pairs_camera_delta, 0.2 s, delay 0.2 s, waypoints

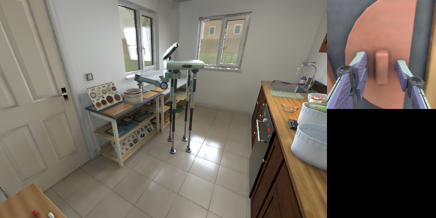R -370 -301 2274, 1 91 41, 84 21 -49, 44. Base. Camera 1467, -1 -91 -41

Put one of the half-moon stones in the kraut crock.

position x=+0 y=+0 z=-1 rotation rx=-0.1 ry=+0.5 rz=+0.2 grip=-40 | base forward=+0 left=+0 turn_left=+0.0
